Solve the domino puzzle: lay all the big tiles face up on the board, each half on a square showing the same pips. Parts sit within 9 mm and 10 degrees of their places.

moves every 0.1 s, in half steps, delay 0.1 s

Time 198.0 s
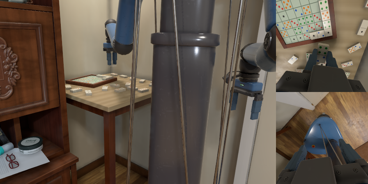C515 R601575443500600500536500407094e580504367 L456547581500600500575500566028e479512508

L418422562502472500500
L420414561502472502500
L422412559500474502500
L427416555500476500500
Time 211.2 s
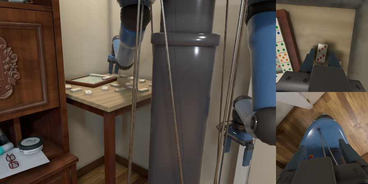C515 R601624443500600500536500407094e580553367 L455570620484597517573500568041e480537534

L502504498479500479500
L502506498483500481500
L502508498487500487500
L502506498491500493500
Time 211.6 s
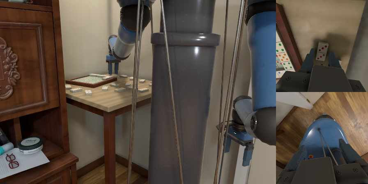C515 R601624443500600500536500407094e580553367 L455571620498600503573500568041e475524541

hold
hold
hold
L500506500
L500512500500500500495
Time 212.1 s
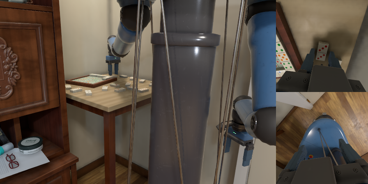C515 R601624443500600500536500407094e580553367 L455572620500600500573500568041e474520542

L500512500
L500506500
L500502500
hold
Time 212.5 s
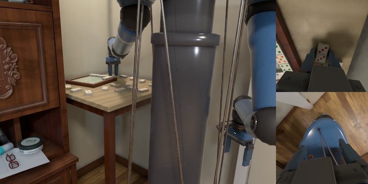C515 R601624443500600500536500407094e580553367 L455574620500600500573500568041e474521542

L500500500500500500488
hold
hold
hold
L500498500500500500494
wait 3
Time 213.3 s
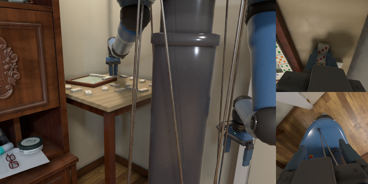C515 R601624443500600500536500407094e580553367 L455574620500600500573500568028e474521542

R500496500 L500498500
R500490500e498490500 L500490500e500492500
R500480500e498478500 L500478500e500480500
R500470500e498468500 L500468498e500468500
R500460500e500462500 L500460498e500462500
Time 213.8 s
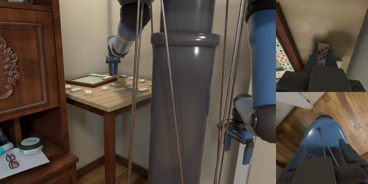C515 R601621443500600500536500407094e580551367 L455571620500600500573500568028e474518542

R500452500e500458500 L500452500e500458500
R500448500e500458498 L500448500e500456500
R500454498e498458500 L500452500e500458500
R500460498e498460500 L500460500e500460500
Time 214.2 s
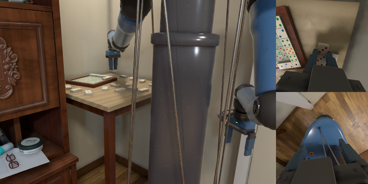C515 R601611443500600500536500407094e580542367 L455561620500600500573500568028e474509542

R500460500e500462500 L500460500e500460500
R500462500e500462500 L500462500e500462500
R500464500e500462500 L500464500e500462500
R500462500e500462500 L500462498e500462500
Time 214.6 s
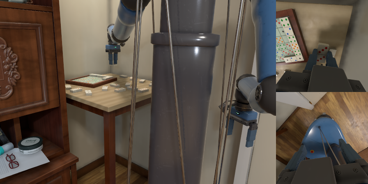C515 R601602443500600500536500407094e580533367 L455552620500600500573500568028e474500542

R500462500e500462500 L500460498e500462500
R500460500e500460500 L500460500e500462500
R500462500e500460500 L500462500e500460500
R500462500e500460500 L500460500e500460500
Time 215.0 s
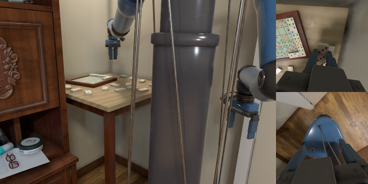C515 R601593443500600500536500407094e580524367 L455544620500600500573500568028e474492542

R500460500e500460500 L500460500e500460500
R500460500e500460500 L500460500e500460500
R500460500e500460500 L502458500e500460500
R500460500e500460500 L502458500e500460500
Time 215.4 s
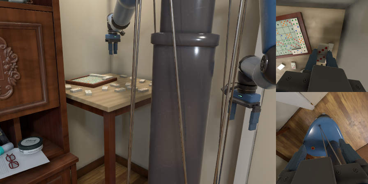C515 R601585443500600500536500407094e580515367 L455535620500600500573500568028e474483542

R500460500e500460500 L500460498e500462500
R500460500e498460500 L500460498e498460500
R500464500e498460500 L500462500e500460500
R500470500e500462502 L500470500e500460500
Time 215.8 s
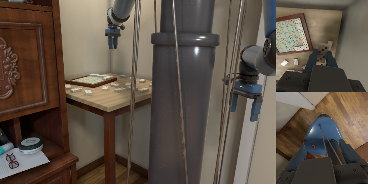C515 R601576443500600500536500407094e580506367 L455526620500600500573500568028e474474542

R500480500e500472500 L500480500e500472500
hold
hold
hold
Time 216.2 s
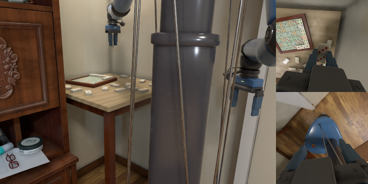C515 R601572443500600500536500407094e580500367 L455522620500600500573500568028e474468542

hold
hold
L495514488500510500500
L490534477500522500500
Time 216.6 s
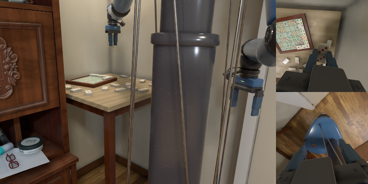C515 R601571443500600500536500407094e580501367 L455522620500600500574500567028e474468542

L485558463500536500500
L481576451500548500500
L476590437500560500500
L471592430500566500500
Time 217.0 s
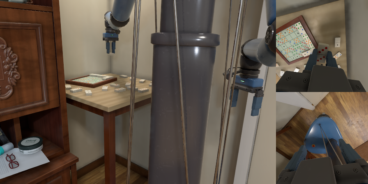C515 R601571443500600500536500407094e580501367 L451536610500600500591500541028e474481535

L471588428500568500500
L473578428500570500500
L473568432500568500500
L474558436498562500500
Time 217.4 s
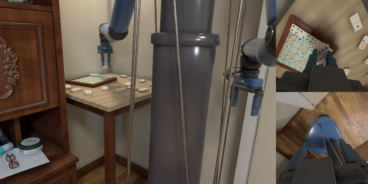C515 R601571443500600500536500407094e580501367 L445555594500600500599500490028e473498521

L480542447498552500500
L485526463500538500500
L493514480500522500500
L495504492
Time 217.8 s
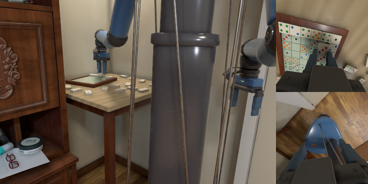C515 R601571443500600500536500407094e580501367 L441564584501600500590499456028e473505511

L500500498500502502500
L500500500
L500500500500500500500
hold
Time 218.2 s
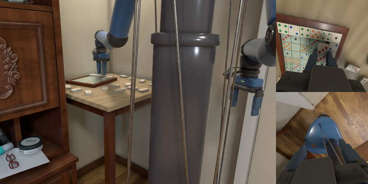C515 R601571443500600500536500407094e580501367 L441564584500600500589500454028e473506510

hold
hold
L500504500
L500510500
L502516498
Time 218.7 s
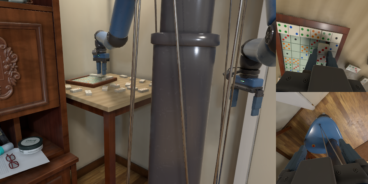C515 R601571443500600500536500407094e580501367 L441565584500600500589500454028e473506511

L502518498
L502514500
L502508502
L504504502
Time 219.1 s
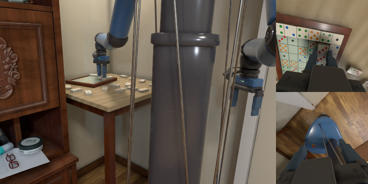C515 R601571443500600500536500407094e580501367 L441568584500600500589500454028e473506510

L504500502500500500510
L502500502500500500506
hold
hold
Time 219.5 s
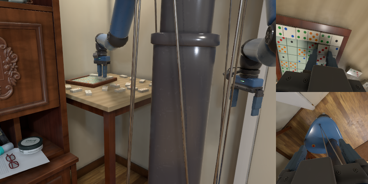C515 R601571443500600500536500407094e580501367 L442569584500600500589500454035e473506511

L500498498
L500490498
L504482500500502500500
L518484501500510500500
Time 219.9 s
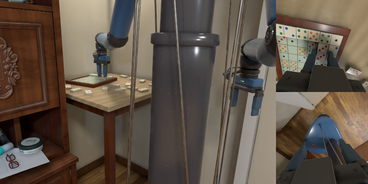C515 R601571443500600500536500407094e580501367 L442567584500600500589500454034e473506511

L538490499500524500537
L566494500500540500500
L590496502500554500500
L610500501500568500500
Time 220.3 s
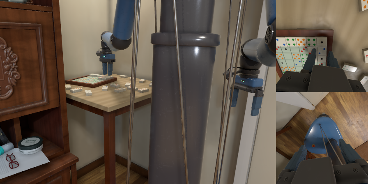C515 R601571443500600500536500407094e580501367 L453566584500600500576500435034e477508509

L624500500500576500500
L628500501500580498500
L626500502500578498500
L622504500500576500500
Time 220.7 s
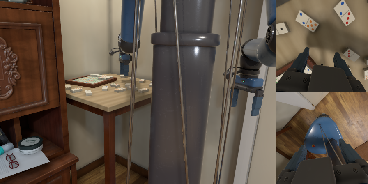C515 R601571443500600500536500407094e580501367 L480565584500600500527500404071e488512505

L614508500500572500500
L590512502500558498500
L566516502500540498500
L538520499500522500500
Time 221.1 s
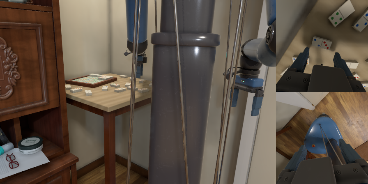C515 R601571443500600500536500407094e580501367 L503568584500600500478500402071e497512505

L514518501500508500500
L502512500
L498506500
L498504500500500500500
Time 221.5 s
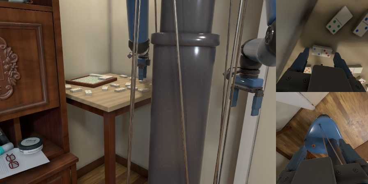C515 R601571443500600500536500407094e580501367 L506571584500600500472500404071e499512505

L500500500
hold
hold
L500506500
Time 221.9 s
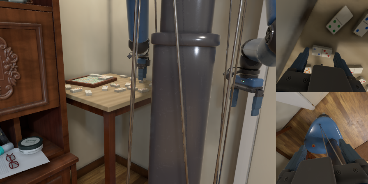C515 R601571443500600500536500407094e580501367 L506571584500600500471500404071e499512505

L500512500500500498495
L500512500
L500506500500500500483
L500502500
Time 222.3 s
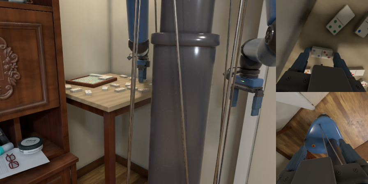C515 R601571443500600500536500407094e580501367 L506574584500600500471500404061e499512505

hold
hold
L500498500500500500494
L500486500
L496472498500498500500
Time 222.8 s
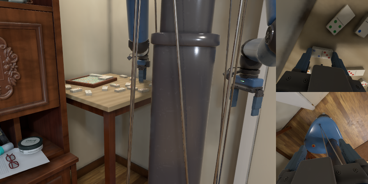C515 R601571443500600500536500407094e580501367 L506573585500600499471499404058e499512505

L484458495500490500500
L467452492500482500500
L445462490500468500500
L423474487500454500500
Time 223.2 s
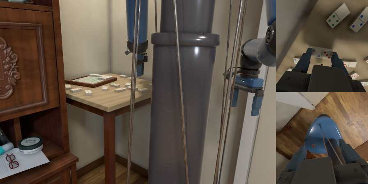C515 R601571443500600500536500407094e580501367 L501564583500600500482500402058e497513504

L407488484500444500500
L394496481500438500500
L390500479500436500500
L392500479498436502500
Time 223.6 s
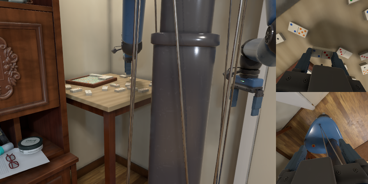C515 R601571443500600500536500407094e580501367 L479562580501600500526500403058e490514501

L392500479498436502500
L393500481500436500500
L394502481500438500500
L401504483500442502500
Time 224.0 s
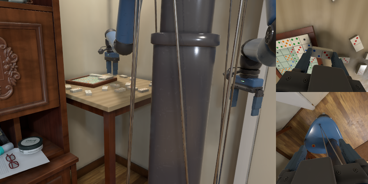C515 R601571443500600500536500407094e580501367 L455562575501600500569499428058e482514500

L421506485500454502500
L445508490500468502500
L470506494500482502500
L488504497500492500500
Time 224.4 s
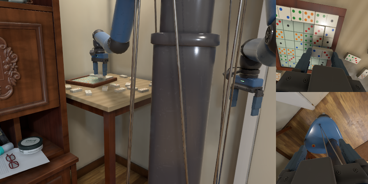C515 R601571443500600500536500407094e580501367 L440564572500600500588500453058e475512501

hold
hold
hold
L500502500
L500508502
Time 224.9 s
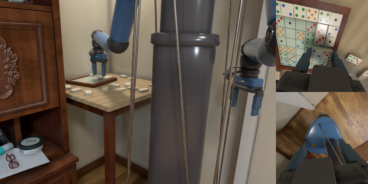C515 R601571443500600500536500407094e580501367 L439564572500600500589500454058e475512501

L500516502
L502520500
L502518500
L502512502
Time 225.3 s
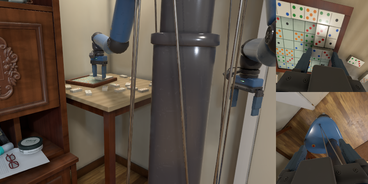C515 R601571443500600500536500407094e580501367 L439568572500600500589500454058e475512501

L504506502
L506504500500500500510
L504502500500500500506
hold
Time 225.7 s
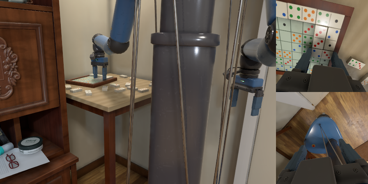C515 R601571443500600500536500407094e580501367 L440570572500600500589500454058e475512501

hold
hold
hold
L500496500
L500488500
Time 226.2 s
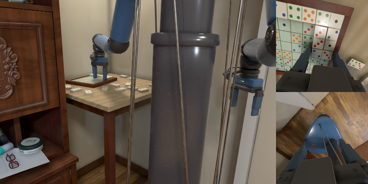C515 R601571443500600500536500407094e580501367 L440570573500600500589500454064e475512501

L504482498
L516484493500496500500
L533488490500490500477
L559492482500484500500
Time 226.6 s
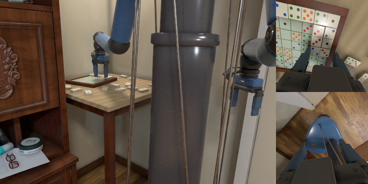C515 R601571443500600500536500407094e580501367 L442566572500600500590500456064e476513500

L580496473500480500500
L598498467500476500500
L608498465500474500500
L608502465498472498500
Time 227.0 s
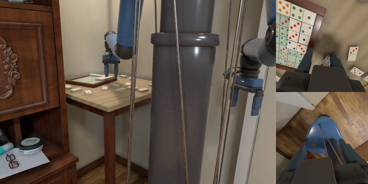C515 R601571443500600500536500407094e580501367 L461565566499600501596501472043e484518491

L600508467498474498500
L580516473500478498500
L559520480500484498500
L533520490500492498500
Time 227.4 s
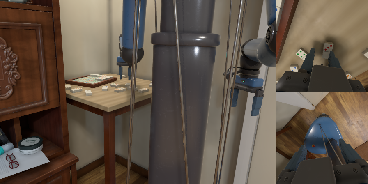C515 R601571443500600500536500407094e581501367 L481568559500600500599500490041e491521481

L514518497
L504514500
L500508500500500500500
hold
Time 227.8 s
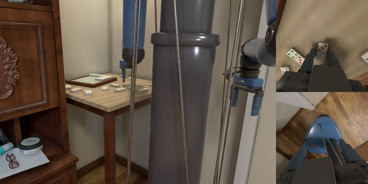C515 R601571443500600500536500407094e580501367 L484571558500600500600500492041e493522479

hold
hold
L500506500
L500514500500498500495
L500512500
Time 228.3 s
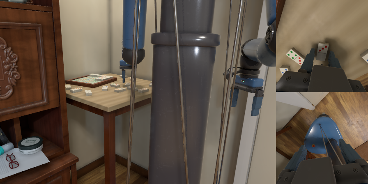C515 R601571443500600500536500407094e580501367 L484572558500600500600500492041e493522479

L500506500500500500483
hold
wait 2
L500498500500500500494
L500486500
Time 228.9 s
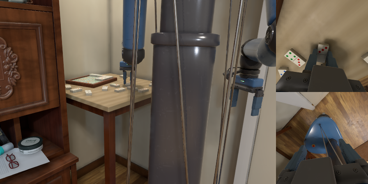C515 R601571443500600500536500407094e580501367 L484574558500600500600500493028e493522479

L498472500500502500500
L488458507500512500500
L475452516500528500500
L458462529500546500500
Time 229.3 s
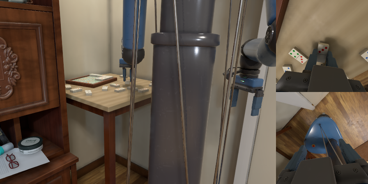C515 R601571443500600500536500407094e580501367 L483568559500600500599500489028e492522480

L441474540500564500500
L427486549500578500500
L420496555500588502500
L416500556500592502500
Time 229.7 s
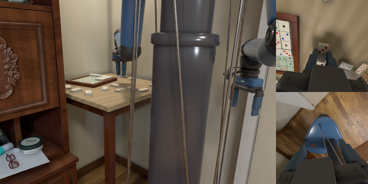C515 R601571443500600500536500407094e580501367 L471562567501600500584499445028e488518490

L415500554500594502500
L416498556502594502500
L416498556502594500500
L419502553500590500500
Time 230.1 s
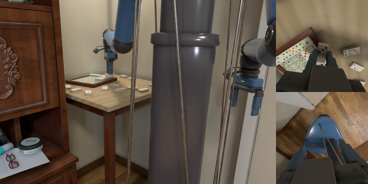C515 R601571443500600500536500407094e580501367 L452562579500600500528499404028e479511505

L425504551502584502500
L439506540502568502500
L456508529502550502500
L477508518502528500500
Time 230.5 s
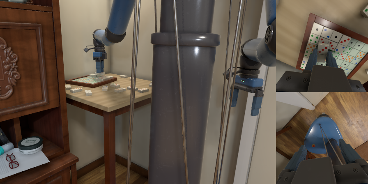C515 R601571443500600500536500407094e580501367 L436563590500600499467499406028e469499517

L492504507500512500500
hold
L500498500
hold
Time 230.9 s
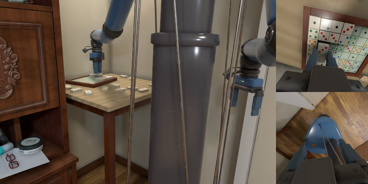C515 R601571443500600500536500407094e580501367 L433564592500600500454500411028e466495520

hold
L500504500
L502510500
L502514500
L500518500
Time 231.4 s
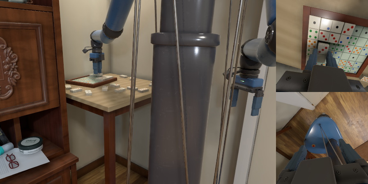C515 R601571443500600500536500407094e580501367 L433565592500600500454500411028e466495521

L500516502
L502510500
L506504502
L506502500500500500510
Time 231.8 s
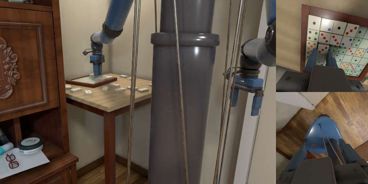C515 R601571443500600500536500407094e580501367 L433569592500600500454500411028e466495521

L504500500500500500506
hold
hold
hold
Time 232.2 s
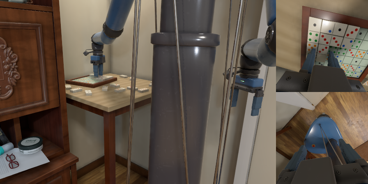C515 R601571443500600500536500407094e580501367 L434569592500600500454500411038e467495521

hold
L500498500
L500490500
L502482500
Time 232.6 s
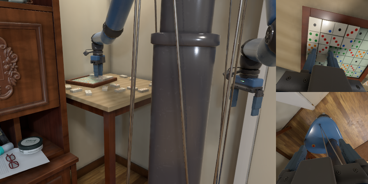C515 R601571443500600500536500407094e580501367 L434569592500600500454500411034e467495521

L516484495500494500500
L535490490500488500507
L559494484500480500500
L581496481500470500500
